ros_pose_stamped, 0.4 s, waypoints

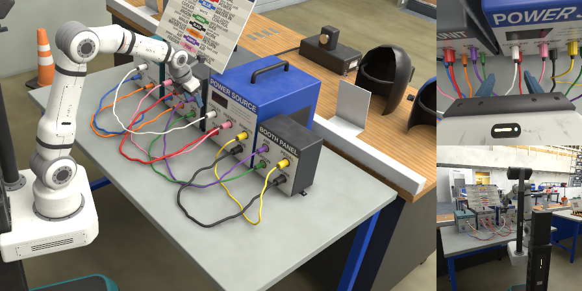R 585 200 214, 39 14 -91, 35 -94 0, 64. Base. Camera 35 -1289 1162, 33 74 -59, 93 -36 7
pose: {position: {x: 0.5855, y: 0.1998, z: 0.2140}, orientation: {x: -0.961, y: -0.173, z: -0.211, w: 0.037}}
gripper: {position: 0.0641}
base: {forward: 0.0000, left: 0.0000, turn_left: 0.000}

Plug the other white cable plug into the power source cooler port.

pose: {position: {x: 0.4912, y: 0.2032, z: 0.2471}, orientation: {x: -0.955, y: -0.167, z: -0.243, w: 0.042}}
